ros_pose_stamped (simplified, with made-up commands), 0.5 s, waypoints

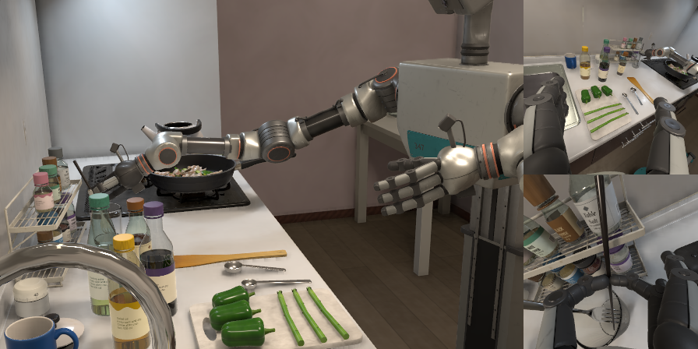R 862 -568 124, 84 -26 -47, -43 -86 -28, 0, tips 0 -11 129, 23 79 145, 0 6 131, -23 78 145. L 521 267 319, 64 -71 -29, -71 -69 11, 126, tips 0 76 145, 23 -74 147, 0 -74 147, -23 -74 147. Base. Camera 1205 1059 621, -45 -85 -27, -88 48 -2
right_pose: {position: {x: 0.8623, y: -0.5676, z: 0.1241}, orientation: {x: -0.815, y: 0.265, z: -0.515, w: 0.006}}
right_gripper: {position: 0.0000}
right_thumb: {thumb_x: 0.0000, thumb_y: -0.0113, thumb_z: 0.1288}
right_index: {index_x: 0.0230, index_y: 0.0785, index_z: 0.1448}
right_middle: {middle_x: 0.0000, middle_y: 0.0061, middle_z: 0.1311}
right_ring: {ring_x: -0.0230, ring_y: 0.0776, ring_z: 0.1451}
left_pose: {position: {x: 0.5210, y: 0.2669, z: 0.3195}, orientation: {x: 0.751, y: -0.281, z: 0.531, w: 0.275}}
left_gripper: {position: 0.1261}
left_thumb: {thumb_x: 0.0000, thumb_y: 0.0758, thumb_z: 0.1449}
left_index: {index_x: 0.0230, index_y: -0.0741, index_z: 0.1465}
left_middle: {middle_x: 0.0000, middle_y: -0.0741, middle_z: 0.1465}
left_ring: {ring_x: -0.0230, ring_y: -0.0741, ring_z: 0.1465}
base: {forward: 0.0000, left: 0.0000, turn_left: 0.000}

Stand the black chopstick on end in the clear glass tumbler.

right_pose: {position: {x: 0.8631, y: -0.5696, z: 0.1225}, orientation: {x: -0.815, y: 0.265, z: -0.515, w: 0.006}}
right_gripper: {position: 0.0169}
right_thumb: {thumb_x: 0.0000, thumb_y: -0.0217, thumb_z: 0.1288}
right_index: {index_x: 0.0230, index_y: 0.0915, index_z: 0.1378}
right_middle: {middle_x: 0.0000, middle_y: 0.0180, middle_z: 0.1310}
right_ring: {ring_x: -0.0230, ring_y: 0.0919, ring_z: 0.1380}
left_pose: {position: {x: 0.5210, y: 0.2668, z: 0.3195}, orientation: {x: 0.751, y: -0.281, z: 0.531, w: 0.275}}
base: {forward: 0.0000, left: 0.0001, turn_left: 0.000}
